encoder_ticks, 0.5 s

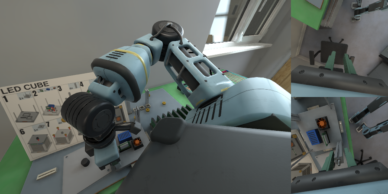R joints -32 146 71 135 104 -74 35, 342 -121 927, 1 -2 -100, -87 50 -2, 32. L joints 149 78 -82 122 116 -116 126, 346 381 1083, 0 0 -100, -97 25 0, 26. Torso joints 363. Base. Head -55 38. Camera 179 -71 1277, 45 -65 -62, -82 -57 0
1679,3713,2859,3578,3237,1208,2445,32,3743,2941,1112,3440,3369,726,3481,26,363,0,0,2048,1418,2482

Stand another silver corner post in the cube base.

1775,3648,2935,3530,3392,1108,2398,36,3742,2941,1111,3441,3368,727,3481,26,364,0,0,2048,1419,2482
